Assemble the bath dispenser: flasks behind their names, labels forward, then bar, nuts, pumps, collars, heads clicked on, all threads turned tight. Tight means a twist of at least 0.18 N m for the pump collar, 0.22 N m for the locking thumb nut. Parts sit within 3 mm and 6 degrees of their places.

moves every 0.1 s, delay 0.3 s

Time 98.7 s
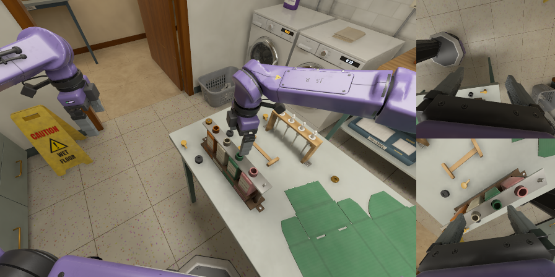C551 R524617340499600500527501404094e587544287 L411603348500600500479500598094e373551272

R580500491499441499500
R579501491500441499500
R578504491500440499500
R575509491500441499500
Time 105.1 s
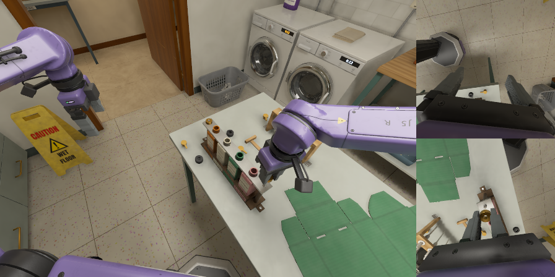C551 R538619308500600500406500466024e607538267 L411603348500600500479500598094e373551273

R500507499500477500500
hold
hold
hold
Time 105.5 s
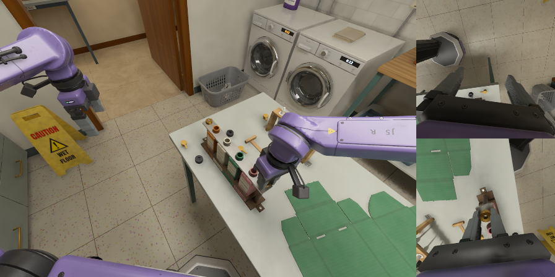C551 R538626308500600500410500456024e607540270 L411603348500600500479500598094e373551272

hold
R500503500
R500507500
hold
R500504500500503500500
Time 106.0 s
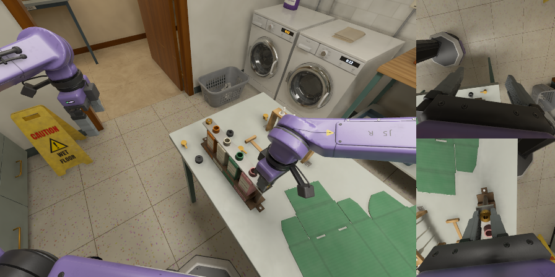C551 R538627308500600500416500445024e607540270 L411603348500600500479500598094e373551273

R500501500500523500500
R500500500500546500500
R500500500500564500500
R500500500500571500500
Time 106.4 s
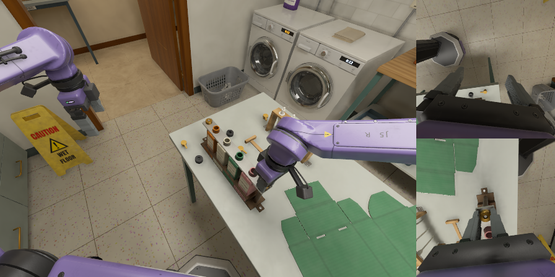C551 R538628308500600500416500446024e606541271 L411603348500600500479500598094e373551273

R499500500500573500500
R499500500500574500500
R499500500500574500500
R499500500500574500500
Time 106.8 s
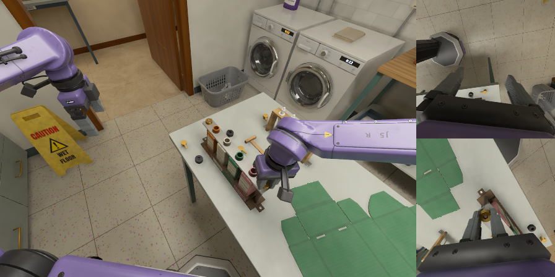C551 R539628308500600500400500502024e607541271 L411603348500600500479500598094e373551273

R499500500500574500500
R499500500500574500500
R499500501500574500500
R499500501500574500500
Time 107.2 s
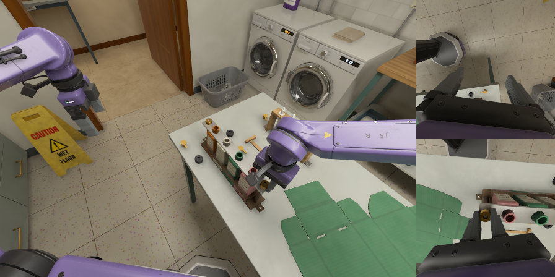C551 R538628308500600500435500576024e607542271 L411603348500600500479500598094e373551273

R499500501500574500500
R499500501500574500500
R499500501500574500500
R499500501500574500500
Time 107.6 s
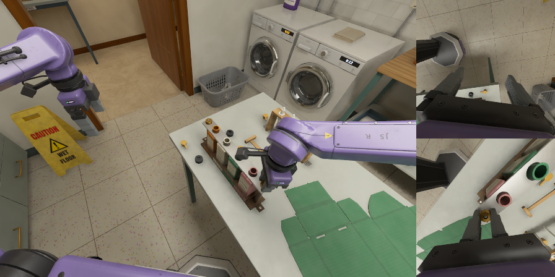C551 R539629308500600500513500599024e607543271 L411603348500600500479500598094e373551273

R499500501500574500500
R499500501500574500500
R499500501500574500500
R500500501500574500500
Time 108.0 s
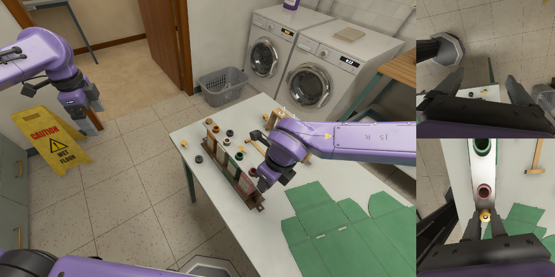C551 R539629308500600500582500557024e608544272 L411603348500600500479500598094e373551273

R500500501500574500500
R500500501500574500500
R500500501500574500500
R500500501500574500500
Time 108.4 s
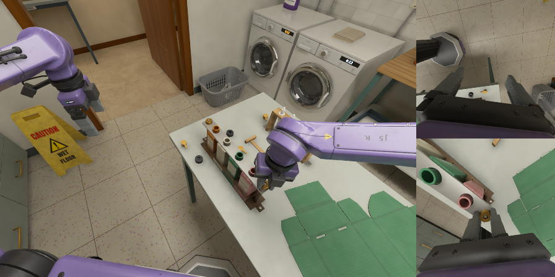C551 R538629308500600500597500477024e609545272 L411603348500600500479500598094e373551273

R500500501500574500500
R500500501500574500500
R500500501500574500500
R500500501500570500500
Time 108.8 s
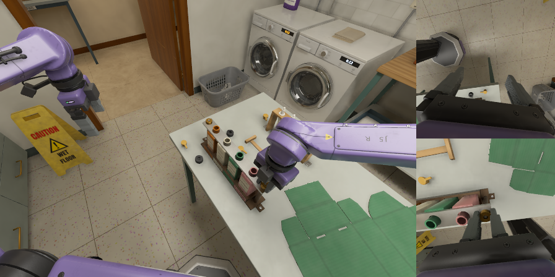C551 R539629308500600500547500412024e610547272 L411603348500600500479500598094e373551273

R500500500500551500500
hold
R500500500500510500500
hold
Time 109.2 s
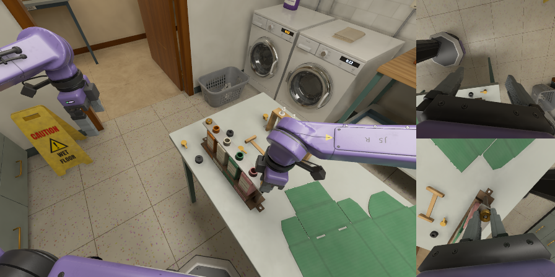C551 R538629308500600500467500406024e610549272 L411603348500600500479500598094e373551273

hold
hold
R500500500500500500510
hold
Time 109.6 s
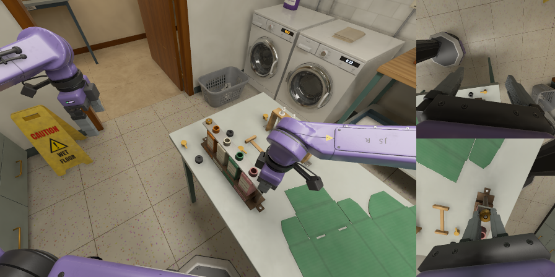C551 R538629308500600500445500417024e610550272 L411603348500600500479500598094e373551273

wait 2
R500500500500487500500
R500500500500464500500
R500500500500442500500
R500500500500429500500
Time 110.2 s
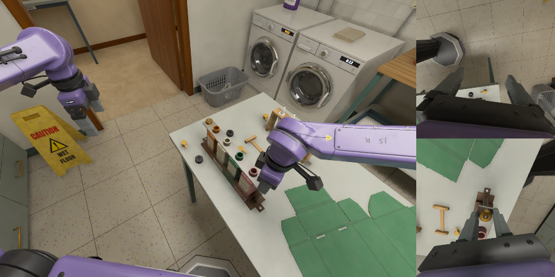C551 R538629308500600500445500417034e610550272 L411603348500600500479500598094e373551273

R500500500500425500500
R500500500500424500500
R500500500500424500500
R500500500500424500500
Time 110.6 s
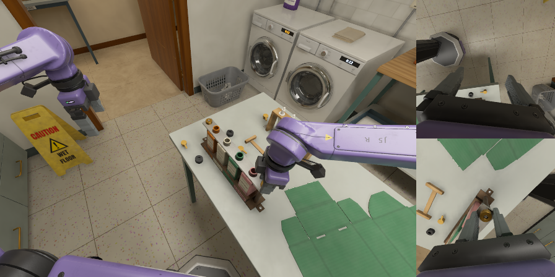C551 R538629308500600500483500402034e610548272 L411603348500600500479500598094e373551273

R500499500500424500500
R500499500500423500500
R500500500500423500500
R500500500500423500500
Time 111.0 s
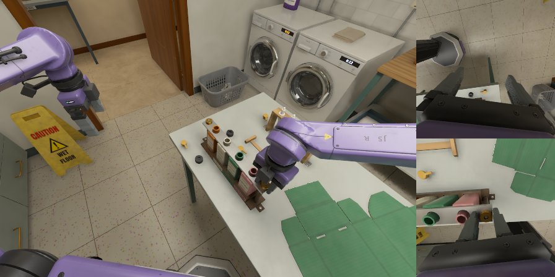C551 R538629308500600500563500423034e609547272 L411603348500600500479500598094e373551273

R500500500500424500500
R500500500500424500500
R500500500500424500500
R501500500500424500500
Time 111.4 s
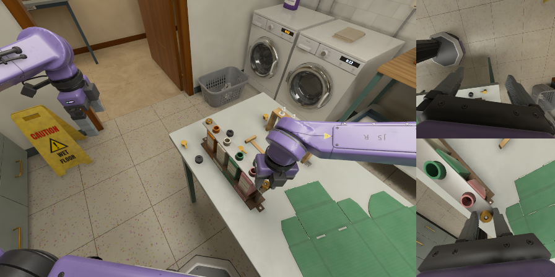C551 R538629308501600500600499510034e608545272 L411603348500600500479500598094e373551273

R501500500500423500500
R500500500500423500500
R500500500500423500500
R500499500500424500500
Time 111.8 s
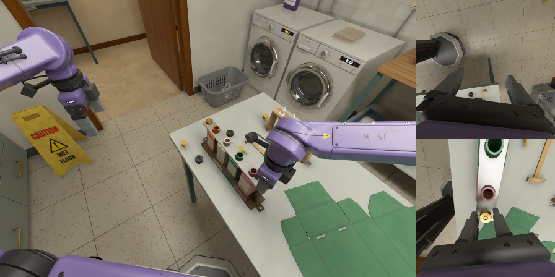C551 R538629308501600500566499575034e608544272 L411603348500600500479500598094e373551273

R500499499499424500500
R500500499499424500500
R500500500500437500500
R500500500500460500500
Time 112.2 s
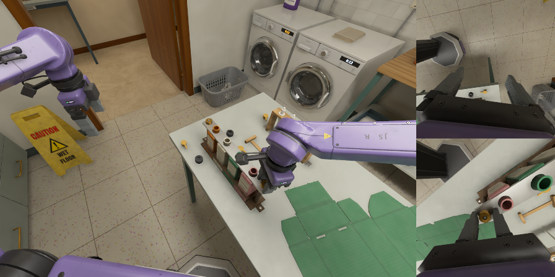C551 R538629308500600501474499597034e607543271 L411603348500600500479500598094e373551273

R500500500500482500466
hold
R500500500500499500500
hold
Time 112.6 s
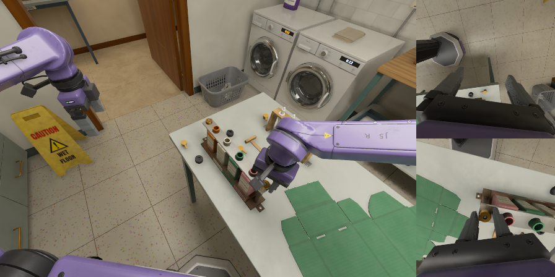C551 R538629308500600500416500554034e607542271 L411603348500600500479500598094e373551273

R499500501500513500500
R499500501500536500500
R499500501500558500500
R499500501500571500500
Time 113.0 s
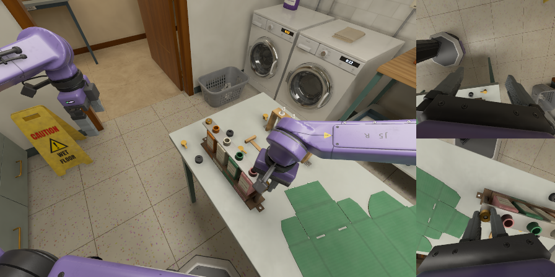C551 R538629308500600500413500550024e607542271 L411603348500600500479500598094e373551273

R499500501500576500500
R499500501500577500500
R499500501500577500500
R499500501500577500500
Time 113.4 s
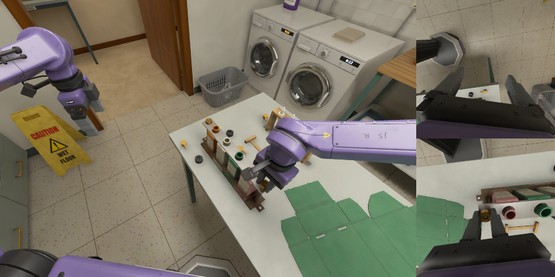C551 R538629308500600500448500586024e607542272 L411603348500600500479500598094e373551273

R499500501500577500500
R499500501500577500500
R499500501500577500500
R499500501500577500500
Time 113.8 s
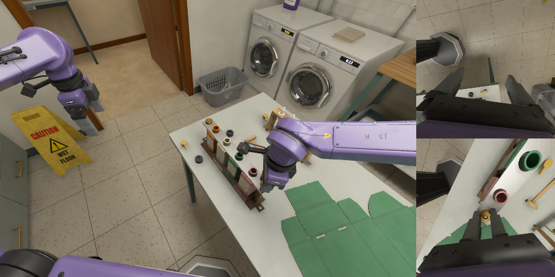C551 R538629308500600500531500595024e607544272 L411603348500600500479500598094e373551273

R499500501500577500500
R499500501500577500500
R499500501500577500500
R499500501500577500500
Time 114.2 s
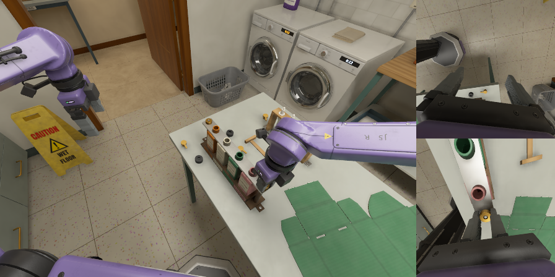C551 R538629308500600500593500538024e608545272 L411603348500600500479500598094e373551273

R500500501500577500500
R500500501500578500500
R500500501500578500500
R500500501500577500500
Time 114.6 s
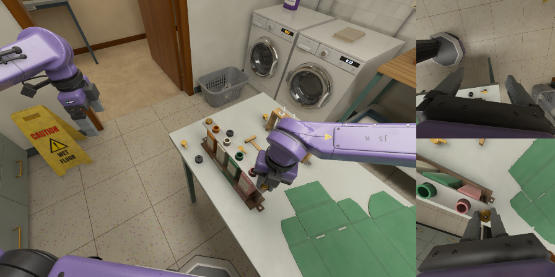C551 R538629308500600500589500454024e609546272 L411603348500600500479500598094e373551273

R500500501500577500500
R500500501500577500500
R500500501500564500500
R500500501500540500500
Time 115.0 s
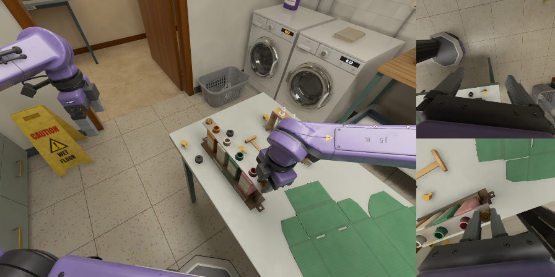C551 R539629308500600500522500402024e610548272 L411603348500600500479500598094e373551273

R500500501500518500500
hold
hold
hold
